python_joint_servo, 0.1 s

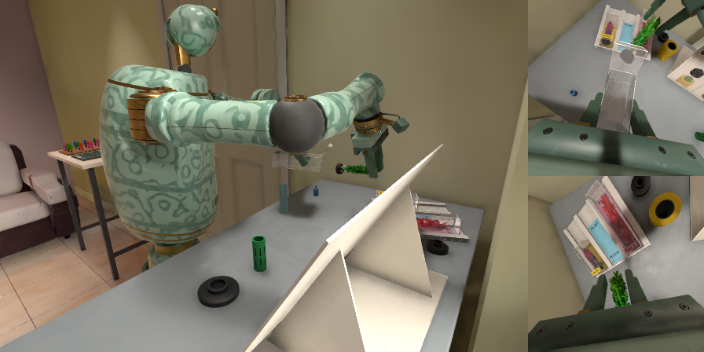R joints 99 33 -81 89 -130 96 70, 612 -129 955, 28 17 -95, -63 -71 -31, 32. L joints 90 16 -79 127 95 -126 -51, 440 -15 960, 53 -19 -82, -31 -95 1, 44. Torso joints 248. Base. Camera 318 -856 1178, -1 95 -30, 100 -1 -4
right.servo_j([1.719, 0.568, -1.406, 1.556, -2.268, 1.682, 1.213])
right.gripper.move(0.032)
left.servo_j([1.564, 0.272, -1.371, 2.216, 1.656, -2.207, -0.893])
left.gripper.move(0.044)
torso.move(0.248)
base.move(0.000, 0.000, 0.000)

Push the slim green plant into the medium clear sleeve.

right.servo_j([1.726, 0.655, -1.397, 1.509, -2.152, 1.719, 1.028])
right.gripper.move(0.030)
left.servo_j([1.489, 0.269, -1.320, 2.219, 1.558, -2.136, -1.101])
left.gripper.move(0.042)
